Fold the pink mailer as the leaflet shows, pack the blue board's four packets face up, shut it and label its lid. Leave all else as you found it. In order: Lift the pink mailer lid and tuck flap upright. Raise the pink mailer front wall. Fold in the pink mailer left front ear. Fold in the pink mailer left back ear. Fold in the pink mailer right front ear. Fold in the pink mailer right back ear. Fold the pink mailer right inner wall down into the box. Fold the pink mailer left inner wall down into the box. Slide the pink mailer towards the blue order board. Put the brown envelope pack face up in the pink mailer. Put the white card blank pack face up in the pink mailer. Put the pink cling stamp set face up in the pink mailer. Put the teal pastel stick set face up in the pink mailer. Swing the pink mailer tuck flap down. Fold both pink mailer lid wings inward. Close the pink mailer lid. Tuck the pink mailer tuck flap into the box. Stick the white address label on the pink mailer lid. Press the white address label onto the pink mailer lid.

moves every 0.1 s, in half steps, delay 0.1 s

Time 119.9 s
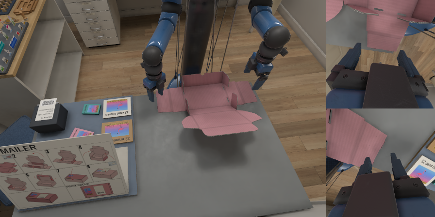C560 R487676369501599486425492435050e507617454 L597661381502600501490500599094e611617457

R502504496501564489500 L456514487510500502500
R500504497502556490500 L464518491508500504500
R499502498502544493500 L474518493507500502500
R499500498500524497500 L486510496504500502500
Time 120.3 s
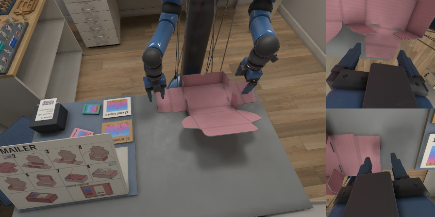C560 R487677368502599486402498478050e506617453 L587664378500600508490492599094e609617450

hold
hold
R501500502500500500500
hold
